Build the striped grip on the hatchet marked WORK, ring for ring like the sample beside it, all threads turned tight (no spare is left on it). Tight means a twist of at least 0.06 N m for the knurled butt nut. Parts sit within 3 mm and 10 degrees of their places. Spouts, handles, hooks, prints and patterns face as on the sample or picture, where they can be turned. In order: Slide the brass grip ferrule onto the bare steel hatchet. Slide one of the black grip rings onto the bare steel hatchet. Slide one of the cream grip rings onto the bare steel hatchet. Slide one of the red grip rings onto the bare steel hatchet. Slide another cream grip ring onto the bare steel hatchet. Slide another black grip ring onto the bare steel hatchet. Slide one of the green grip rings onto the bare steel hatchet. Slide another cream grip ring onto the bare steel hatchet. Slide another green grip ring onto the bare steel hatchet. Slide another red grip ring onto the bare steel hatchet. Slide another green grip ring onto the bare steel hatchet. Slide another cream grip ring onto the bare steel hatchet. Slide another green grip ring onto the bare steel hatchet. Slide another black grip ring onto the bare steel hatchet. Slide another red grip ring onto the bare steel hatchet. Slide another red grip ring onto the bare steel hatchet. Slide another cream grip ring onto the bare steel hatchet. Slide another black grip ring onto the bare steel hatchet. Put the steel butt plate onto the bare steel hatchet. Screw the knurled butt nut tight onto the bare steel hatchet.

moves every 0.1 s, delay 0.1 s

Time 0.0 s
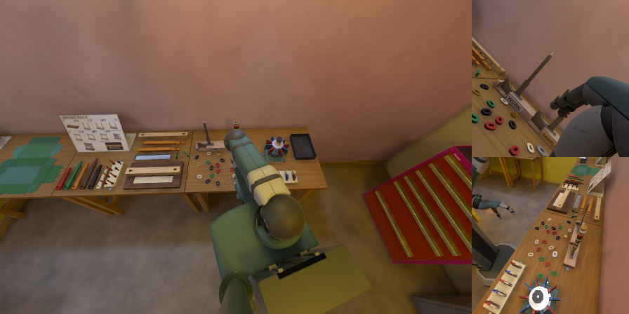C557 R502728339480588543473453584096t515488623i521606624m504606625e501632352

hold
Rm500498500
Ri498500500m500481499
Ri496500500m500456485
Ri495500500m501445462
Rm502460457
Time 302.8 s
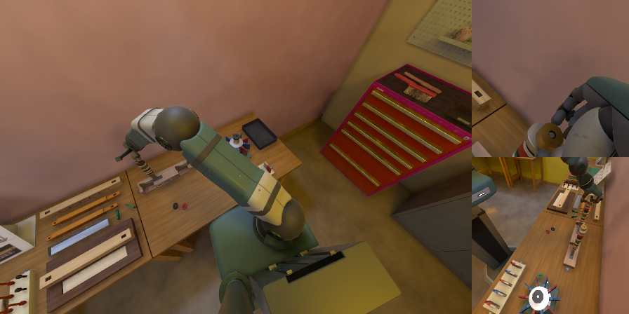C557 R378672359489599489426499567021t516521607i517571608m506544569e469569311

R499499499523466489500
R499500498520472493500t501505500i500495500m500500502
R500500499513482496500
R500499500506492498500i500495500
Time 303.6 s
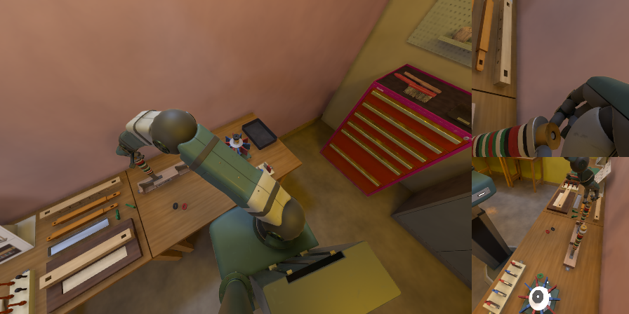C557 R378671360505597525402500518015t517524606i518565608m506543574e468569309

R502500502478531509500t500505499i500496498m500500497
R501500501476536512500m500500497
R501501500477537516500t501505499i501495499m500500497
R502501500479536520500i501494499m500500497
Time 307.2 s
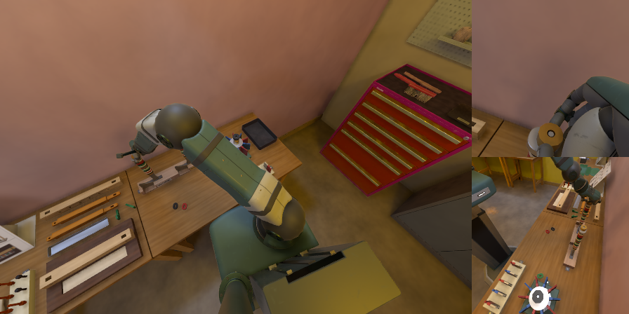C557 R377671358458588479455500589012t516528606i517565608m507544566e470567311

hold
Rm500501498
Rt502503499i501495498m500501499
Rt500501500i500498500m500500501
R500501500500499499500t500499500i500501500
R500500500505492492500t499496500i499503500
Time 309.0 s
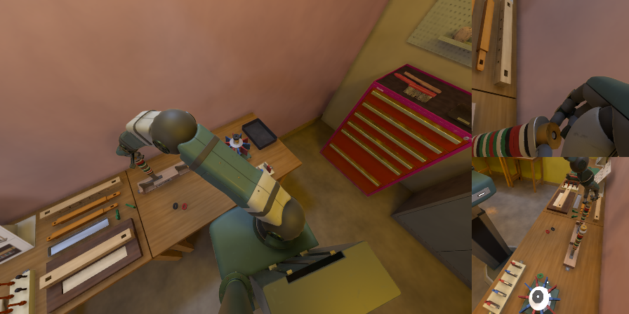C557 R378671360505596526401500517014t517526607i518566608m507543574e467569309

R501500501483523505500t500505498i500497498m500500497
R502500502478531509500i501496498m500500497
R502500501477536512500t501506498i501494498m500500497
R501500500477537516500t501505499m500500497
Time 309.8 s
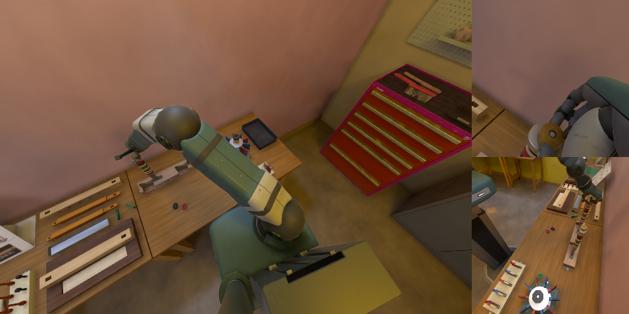C557 R377671358471594481444499583012t516527606i518565608m507544568e470567311

Rm500500497
hold
R501500501500500500500
Rt503504498m500501498
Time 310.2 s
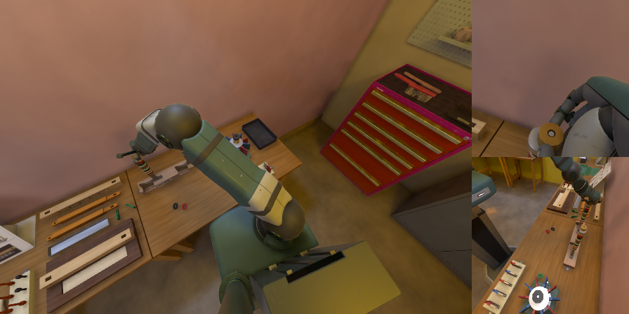C557 R377671358458588479455500589012t516528606i518565608m507544564e470567311

Rt502503499i500495498m500501499
R500500501499501500500t500501500i500498500
R500500501500500500500t500499500i500501500m500499501
R500500501505492493500t499496500i500503500
R499500500509483485500t500494501i500505499
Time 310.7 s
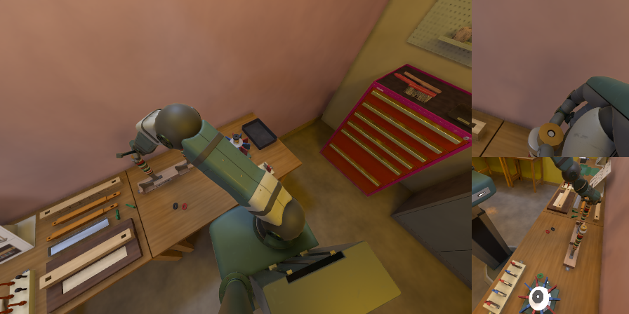C557 R377671358458588479455500589013t516527607i517566608m507544563e470567311

R499499500512478483500t499496501
R499499500512478485500t502505500i500495500m500500510
R500499500508485490500t502506499i500495500
R500500500503494496500i500495500
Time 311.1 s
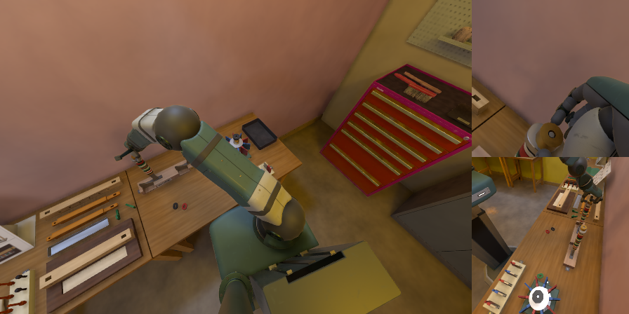C557 R378671359484598485432500573017t515523607i517569608m507543566e469568311

Rt500501499i500498499
Rt500506497i501493497m500500499
R500499500500500500500t501511495i502488494m500500497
Rt501513495i502487494
R500499500499501501500t502514495i503486494m500500497
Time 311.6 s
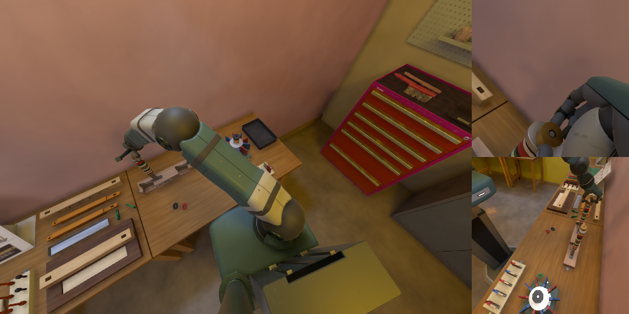C557 R378672359488598487428500569012t517527606i518565607m507543572e469569311

R500499500495510506500t502515494m500500497
R501500500490519512500m500500497
R501500500488523517500m500500497
R501500500488521517500
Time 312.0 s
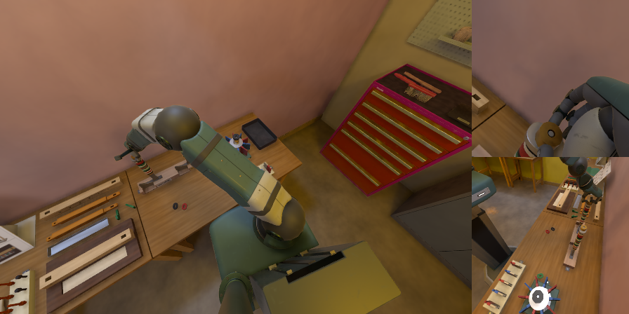C557 R378671358478596483438500579012t515528607i519565608m507543568e469568311

R501500500492513511500i501485492m500500497
R500500501497506505500
hold
Rt507513495m500501498
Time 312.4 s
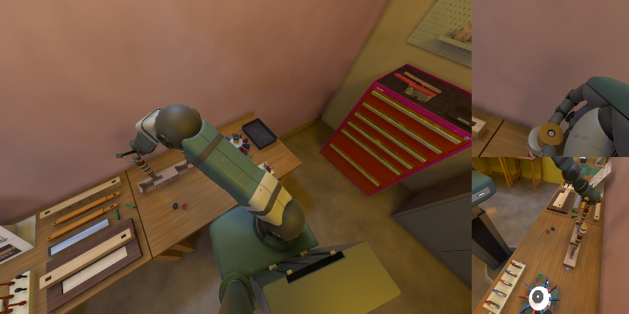C557 R377671358458588479455500589011t512528606i518565609m507544565e470567311

R501501501500500500500t506510497i502488494
Rt502503499i501496498m500500501
R501501501500499499500t500499500i500501500
Rt499497500i499503500m500499501
R500499501500499499500t499494501i499505500
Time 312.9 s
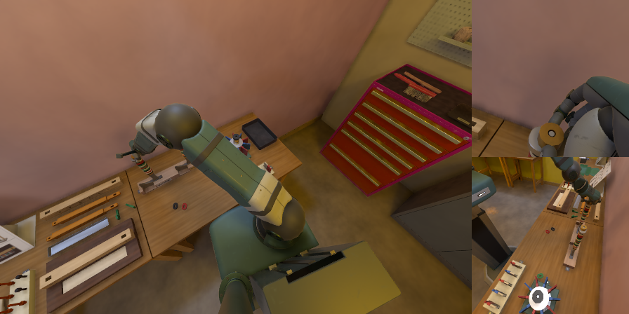C557 R377671358459589479454500589012t512528606i518567609m507544565e470567311

R501490501500500500500t500488501i498512499m500500504
R504482500500501501500t502489501i499509499m500500506
R518483497t503495500i499505499m500500506
R532489493500501499500t503500499i500500499m499500505
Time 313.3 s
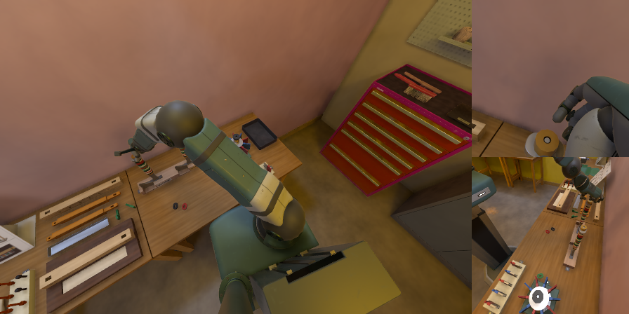C557 R379667358459589479455500589029t513516607i516577608m507543569e472564310

R544496490501500498500
R549500488501500497500m500500502
R552502487501500496500t501500500
R551502487501500496500m500500501
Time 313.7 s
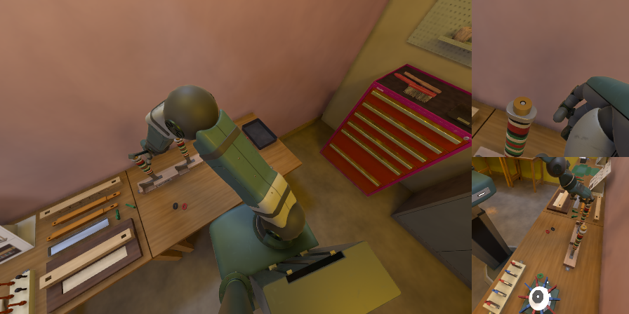C557 R397665354461590481456500590028t516517606i516577607m506543573e480554308

R550502488501500497500
R548502489501501497500
R540502491501500497500
R528502494501500498500
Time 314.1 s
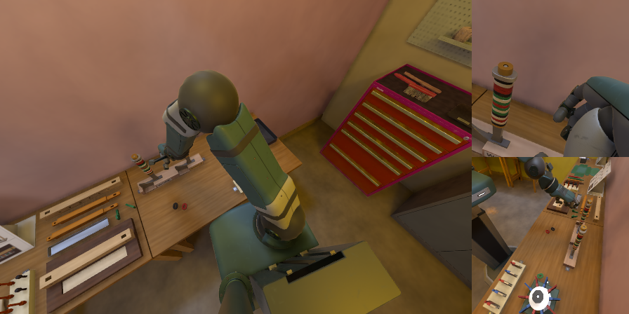C557 R418666348465592483456500590028t516517607i516577607m506543574e489546305

R515502497
R505501499500500499500
R500500500
hold
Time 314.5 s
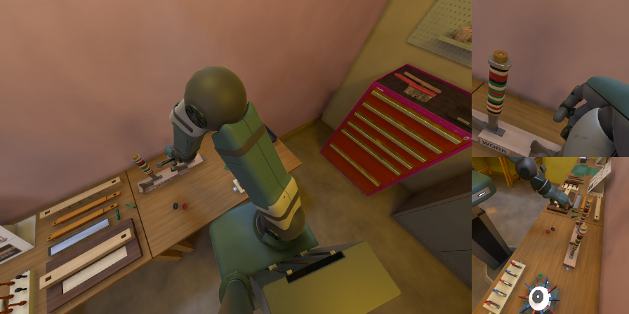C557 R424667347466593484456500590028t516517607i516577607m506543574e493543304

hold
hold
hold
hold
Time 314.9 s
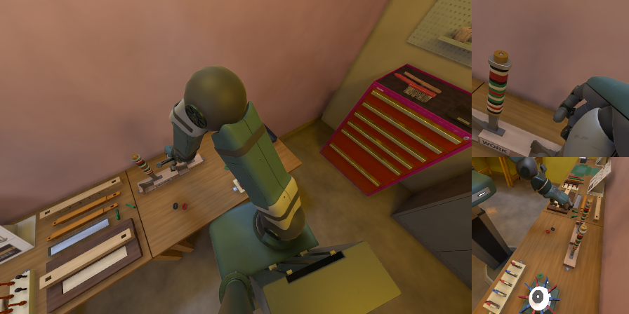C557 R424666347466593484456500590028t516517607i516577607m506543574e493543304

hold
hold
hold
hold
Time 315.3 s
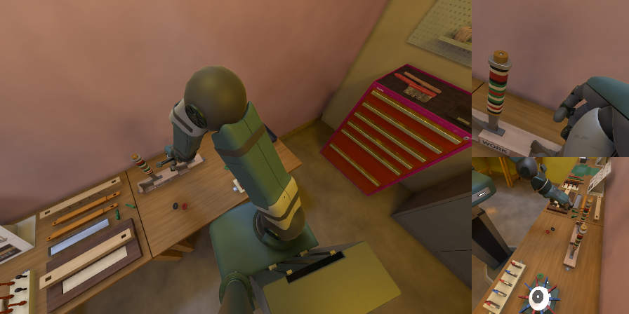C557 R424666347466593484456500590028t516517607i516577607m506543574e493543304

done
